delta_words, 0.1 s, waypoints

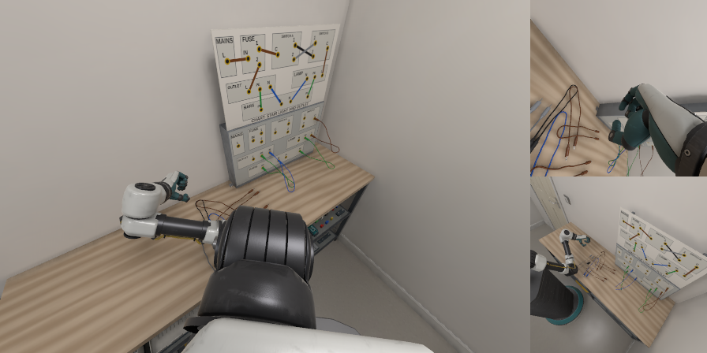R -290 493 442, 41 82 40, -53 -14 83, 11, tips 18 29 106, 17 66 108, 7 43 74, -10 40 66, -21 39 59. Base. Head -84 43. Camera 750, 0 68 73, 100 0 0

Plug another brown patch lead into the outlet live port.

R right 20 down 30 away 10 tipnear 7 ccw 13 tipright 16 open 1t500499501i500500500m500500500r500500500l500500500 B500500500 E501500
